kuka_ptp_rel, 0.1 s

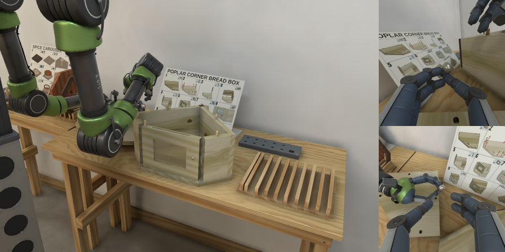R joints -20 1 119 49 -93 67, 494 52 209, 54 42 -73, 66 -75 5, 33, tips 0 -26 146, 12 25 146, -12 25 147. L joints 15 0 82 77 -97 -20, 550 111 123, 71 -70 -4, -69 -68 -27, 0, tips 0 10 145, 12 -8 146, -12 0 144. Torso joints 743. Base. Camera -329 -918 654, 69 59 -42, 65 -76 2

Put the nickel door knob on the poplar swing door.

R: GRIP(33.8)
